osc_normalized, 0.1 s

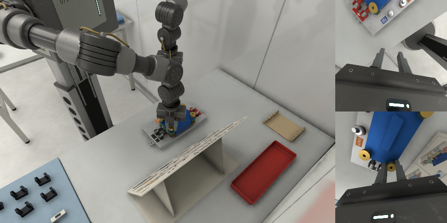R 566 -55 79, 0 0 -100, 94 35 0, 22. L 440 140 173, 0 0 -100, -93 -36 0, 36. Base. Camera 873 -543 797, -38 57 -73, 85 53 -2

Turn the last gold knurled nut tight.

[0.000, 0.000, 0.000, -0.001, 0.000, -0.310, 0.99, 0.000, 0.000, 0.000, 0.000, 0.000, 0.000, 0.35, 0.000, 0.000, 0.000]
